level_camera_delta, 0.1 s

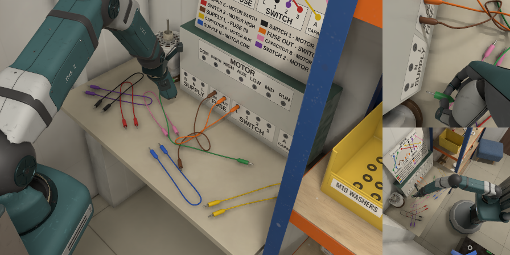R -66 836 1074, -6 51 86, 32 83 -47, 1, tips 18 35 106, 19 56 108, 6 45 62. Base. Camera 1717, 1 70 72, 100 -1 0

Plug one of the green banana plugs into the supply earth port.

R516506522500503501499t502519488i504483488m500500500 B500500500
